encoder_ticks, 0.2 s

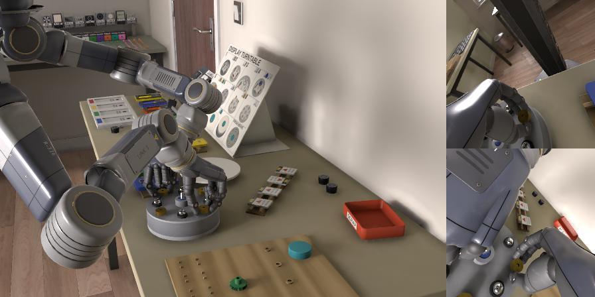R joints 41 53 -94 105 30 -67 39, 461 -46 65, 0 0 -100, 89 46 0, 19, tips 15 29 125, 24 63 125, 6 63 125, -10 40 66, -21 39 60. L joints 26 68 -92 78 105 -90 -101, 380 57 65, 0 0 -100, 89 46 0, 19, tips 15 -30 125, 24 -64 126, 6 -64 126, -10 -40 66, -22 -40 59. Torso joints 589. Base. Camera 345 -1062 596, 15 92 -36, 99 -17 -2
2519,2649,977,3248,2392,1291,2497,19,15,29,125,24,63,125,6,63,125,-10,40,66,-21,39,60,2339,2825,1002,2932,3248,1024,899,19,15,-30,125,24,-64,126,6,-64,126,-10,-40,66,-22,-40,59,589,0,0,2048

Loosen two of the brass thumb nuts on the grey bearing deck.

2524,2659,975,3242,2419,1311,2462,2,16,43,120,23,59,123,6,58,123,-10,40,63,-21,39,57,2351,2819,1004,2940,3244,1036,923,3,16,-37,122,23,-61,124,6,-62,124,-10,-40,64,-21,-40,57,589,0,0,2048
